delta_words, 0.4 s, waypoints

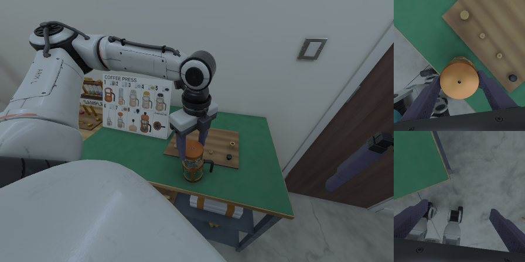R 331 257 90, 0 100 0, 74 0 -67, 128. L -16 333 302, -8 99 9, 74 0 68, 76. Base. Head 42 40. Camera 492, 0 64 77, 100 0 0

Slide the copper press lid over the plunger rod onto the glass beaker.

L down 4 away 1 tipnear 1 tipright 1 close 6 B500500500 E499500
